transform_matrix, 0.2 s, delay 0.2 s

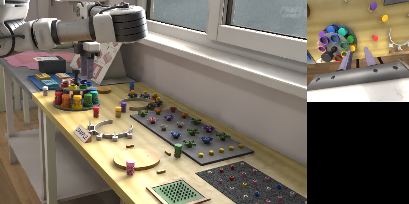R 500 181 144, -1 0 -100, 28 -96 0, 36. Base. Camera 256 -1178 488, 33 89 -31, 94 -33 5
matrix: 0.959 0.283 -0.006 0.500 0.283 -0.959 0.002 0.181 -0.005 -0.004 -1.000 0.144; gripper: 0.036
base: 0.000 0.000 0.000

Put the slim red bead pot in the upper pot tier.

matrix: 0.955 0.298 -0.004 0.518 0.298 -0.955 -0.003 0.110 -0.005 0.002 -1.000 0.093
